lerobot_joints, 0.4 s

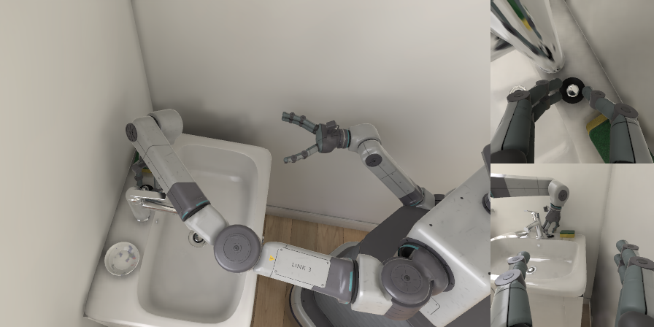R joints 13 -5 -37 124 21 -45 67, 558 122 966, 60 79 -7, 80 -60 5, 126, tips 0 -75 146, 12 74 147, -12 74 147. L joints 90 43 -67 47 -133 101 12, 695 537 873, -11 44 -89, 97 24 0, 30, tips 0 24 146, 12 -23 147, -12 -23 147. Torso joints 182. Camera 204 656 1913, 33 -35 -88, -60 -80 9
{"right_j1.pos": 12.8, "right_j2.pos": -5.4, "right_j3.pos": -37.4, "right_j4.pos": 124.1, "right_j5.pos": 21.1, "right_j6.pos": -45.0, "right_j7.pos": 67.1, "right_grip.pos": 100, "right_thumb_x.pos": 0.0, "right_thumb_y.pos": -74.9, "right_thumb_z.pos": 145.6, "right_index_x.pos": 11.5, "right_index_y.pos": 73.6, "right_index_z.pos": 146.7, "right_middle_x.pos": -11.5, "right_middle_y.pos": 73.6, "right_middle_z.pos": 146.7, "left_j1.pos": 89.9, "left_j2.pos": 43.0, "left_j3.pos": -66.9, "left_j4.pos": 46.6, "left_j5.pos": -133.0, "left_j6.pos": 100.8, "left_j7.pos": 11.5, "left_grip.pos": 24, "left_thumb_x.pos": 0.0, "left_thumb_y.pos": 23.9, "left_thumb_z.pos": 145.7, "left_index_x.pos": 11.5, "left_index_y.pos": -23.1, "left_index_z.pos": 146.8, "left_middle_x.pos": -11.5, "left_middle_y.pos": -23.3, "left_middle_z.pos": 146.7, "t1.pos": 182.5}

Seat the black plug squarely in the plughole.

{"right_j1.pos": 12.7, "right_j2.pos": -5.4, "right_j3.pos": -37.4, "right_j4.pos": 124.1, "right_j5.pos": 21.1, "right_j6.pos": -45.0, "right_j7.pos": 67.1, "right_grip.pos": 100, "right_thumb_x.pos": 0.0, "right_thumb_y.pos": -74.9, "right_thumb_z.pos": 145.6, "right_index_x.pos": 11.5, "right_index_y.pos": 73.6, "right_index_z.pos": 146.8, "right_middle_x.pos": -11.5, "right_middle_y.pos": 73.6, "right_middle_z.pos": 146.8, "left_j1.pos": 90.0, "left_j2.pos": 42.8, "left_j3.pos": -66.9, "left_j4.pos": 46.0, "left_j5.pos": -133.1, "left_j6.pos": 100.6, "left_j7.pos": 11.2, "left_grip.pos": 24, "left_thumb_x.pos": 0.0, "left_thumb_y.pos": 23.9, "left_thumb_z.pos": 145.9, "left_index_x.pos": 11.5, "left_index_y.pos": -23.4, "left_index_z.pos": 147.0, "left_middle_x.pos": -11.5, "left_middle_y.pos": -23.4, "left_middle_z.pos": 147.0, "t1.pos": 182.5}
